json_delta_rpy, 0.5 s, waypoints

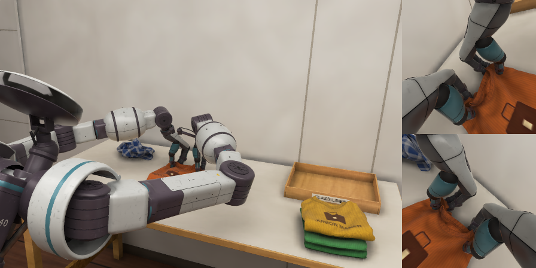R 927 -138 824, -23 -6 -97, 94 25 -23, 4, tips 21 40 154, 29 65 154, 6 63 155. L 939 -14 824, -19 11 -98, -85 48 22, 5, tips 21 -39 154, 30 -67 155, 6 -64 156. Base. Camera -501 -771 1487, 87 38 -30, 41 -91 3

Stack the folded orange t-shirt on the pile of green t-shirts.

{"right": {"position": {"x": -0.8, "y": -1.0, "z": 4.0}, "rotation": {"roll": 0.0, "pitch": -0.5, "yaw": 0.0}, "grip": 0.00, "thumb": {"thumb_x": 2.3, "thumb_y": 25.5, "thumb_z": -8.5}, "index": {"index_x": -0.4, "index_y": -14.3, "index_z": -6.1}, "middle": {"middle_x": 0.7, "middle_y": -9.5, "middle_z": -4.8}}, "left": {"position": {"x": -1.0, "y": 1.0, "z": 4.1}, "rotation": {"roll": 0.0, "pitch": -0.5, "yaw": 0.0}, "grip": 0.00, "thumb": {"thumb_x": 2.2, "thumb_y": -25.1, "thumb_z": -8.8}, "index": {"index_x": -1.1, "index_y": 14.9, "index_z": -6.0}, "middle": {"middle_x": 0.8, "middle_y": 9.7, "middle_z": -5.3}}, "base": {"forward": -0.1, "left": -0.2, "turn_left": 0.0}}
